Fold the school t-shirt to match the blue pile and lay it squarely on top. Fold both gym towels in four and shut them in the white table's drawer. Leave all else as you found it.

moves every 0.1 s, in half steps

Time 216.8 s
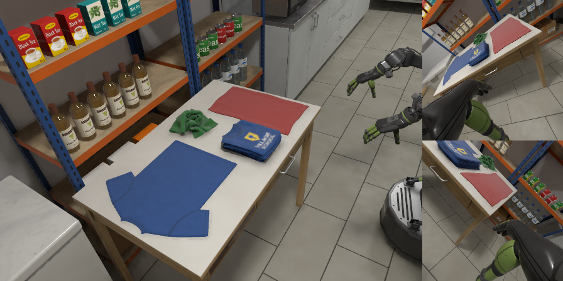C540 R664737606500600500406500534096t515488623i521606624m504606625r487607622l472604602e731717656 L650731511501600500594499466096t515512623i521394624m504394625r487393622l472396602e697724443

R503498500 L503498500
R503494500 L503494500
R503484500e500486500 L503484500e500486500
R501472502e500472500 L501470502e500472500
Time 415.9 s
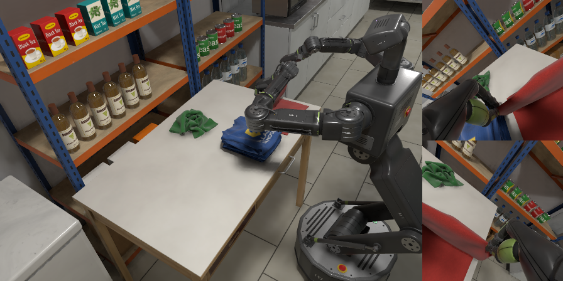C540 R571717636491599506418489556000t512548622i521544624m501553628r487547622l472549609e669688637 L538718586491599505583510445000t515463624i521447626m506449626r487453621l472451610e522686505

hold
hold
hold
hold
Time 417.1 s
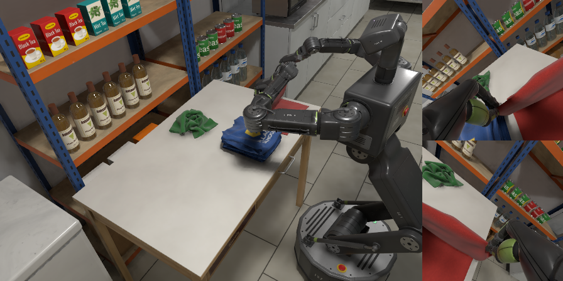C540 R572718636490599507418488556000t512548622i521544624m501553628r487547622l472549609e670689637 L538719585490599506582512445000t515463624i521447626m506449626r487453621l472451610e521686505

R521510484507500510500 L521510484507500510500
R526514481508500511500 L524514482510500513500
R528518481510500513500 L528518481511500514500
R530522480511500514500 L530522480509500516500
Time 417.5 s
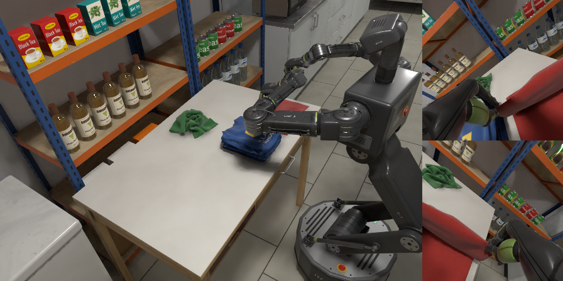C540 R577721633481597513420477555000t512548622i521544624m501553628r487547622l472549609e677692637 L543722582481597513581524446000t515462624i521447627m506449626r487453621l472451610e521689505

R530524477512500516500 L530526480510500517500
R532526476512500519500 L532528479512500519500
R532530476512500519500 L532530479513500520500
R530532477513500518500 L532532479513500520500e510520520
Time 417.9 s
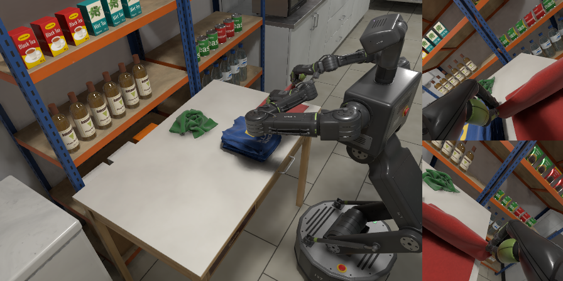C540 R583728628468592522424461552000t512548622i521544624m501553628r487547622l472549609e687697634 L549729578467592522576539448000t515462624i521447627m506449626r487453621l472451610e523694507

R529532478512500516500 L530534480512502516500e510510520
R529534478512500516500 L531534482511502514500e513466540
R526534481512500516500 L531536484510500513500e523412570
R524536482509500516500 L526536485508500514500e547384595
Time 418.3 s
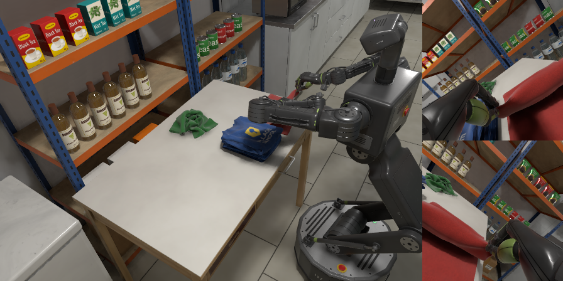C540 R588735625458586530430448549000t512548622i521544624m501553628r487547622l472549609e696703631 L555736575458586530570552451000t515462624i521446627m506449626r487453621l472451610e526687517

R524536485508498514500 L521536484508498514500e570398603
R521534484508498511500 L518534484507498512500e583422597
R516530485508500511500 L515530486506498511500e585452583
R512526486507500510500 L512528486506498508500e579474568
